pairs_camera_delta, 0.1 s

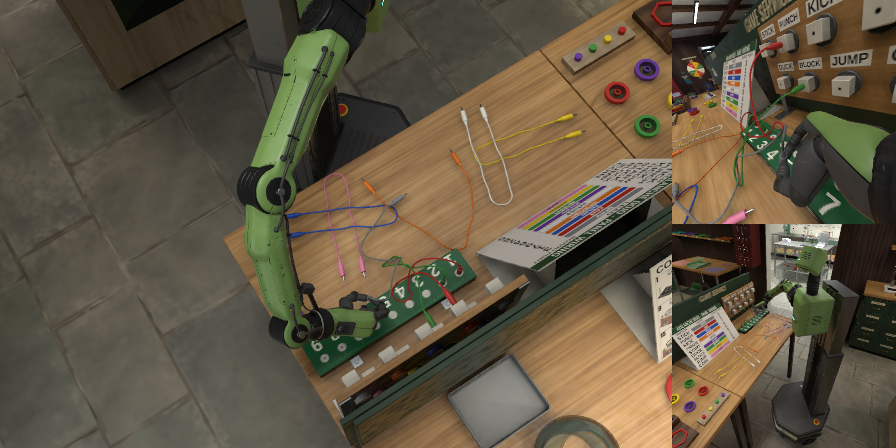R 76 161 1677, 36 -38 85, 90 37 -21, 1, tips 18 35 106, 19 57 108, 7 44 64, -10 43 56. Base. Camera 2512, -6 -36 -93

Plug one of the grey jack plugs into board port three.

position x=+49 y=+6 z=+0 rotation rx=-4.9 ry=-1.6 rz=+0.9 grip=-1 thumb thumb_x=+1 thumb_y=+5 thumb_z=-2 index index_x=+1 index_y=-5 index_z=-2 middle middle_x=+0 middle_y=+0 middle_z=+0 ring ring_x=+0 ring_y=+0 ring_z=+0 | base forward=+0 left=+0 turn_left=+0.0
